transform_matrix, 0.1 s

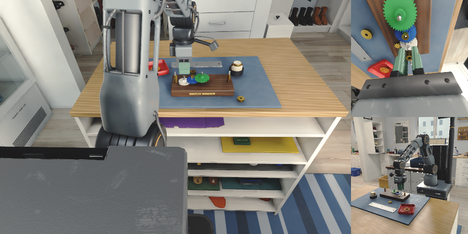R 476 -91 97, -1 0 -100, -100 -1 1, 13. Base. Camera -208 -115 503, 73 7 -68, 5 -100 -5
matrix: 0.007 -1.000 -0.007 0.476 -1.000 -0.007 0.001 -0.091 -0.001 0.007 -1.000 0.097; gripper: 0.013
base: 0.000 0.000 0.000

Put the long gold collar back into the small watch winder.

matrix: 0.007 -1.000 -0.002 0.479 -1.000 -0.007 0.001 -0.090 -0.001 0.002 -1.000 0.096; gripper: 0.000
